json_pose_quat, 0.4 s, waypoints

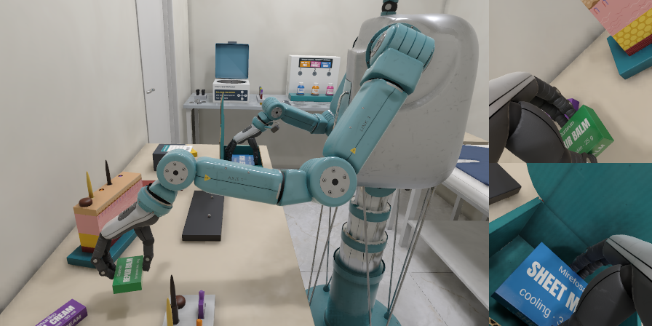R 451 -98 864, -1 0 -100, 97 25 -1, 80, tips 15 0 124, 21 95 126, 4 95 125. L 525 542 875, -5 11 -99, -90 -44 0, 45, tips 15 -15 125, 21 -74 125, 4 -75 125. Base. Camera 204 965 1293, 20 -90 -37, -97 -23 3
{"right": {"position": [0.451, -0.098, 0.864], "rotation": [0.001, -0.612, -0.791, 0.003], "gripper": 0.080, "thumb": [0.015, 0.000, 0.124], "index": [0.021, 0.095, 0.126], "middle": [0.004, 0.095, 0.125]}, "left": {"position": [0.525, 0.542, 0.875], "rotation": [0.033, -0.846, 0.529, 0.051], "gripper": 0.045, "thumb": [0.015, -0.015, 0.125], "index": [0.021, -0.074, 0.125], "middle": [0.004, -0.075, 0.125]}, "base": [0.000, 0.000, 0.000]}

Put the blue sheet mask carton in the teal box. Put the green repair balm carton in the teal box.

{"right": {"position": [0.452, -0.098, 0.825], "rotation": [0.000, -0.613, -0.790, 0.002], "gripper": 0.065, "thumb": [0.015, 0.010, 0.125], "index": [0.021, 0.088, 0.126], "middle": [0.004, 0.091, 0.125]}, "left": {"gripper": 0.030, "thumb": [0.015, -0.025, 0.123], "index": [0.021, -0.068, 0.124], "middle": [0.004, -0.070, 0.124]}}
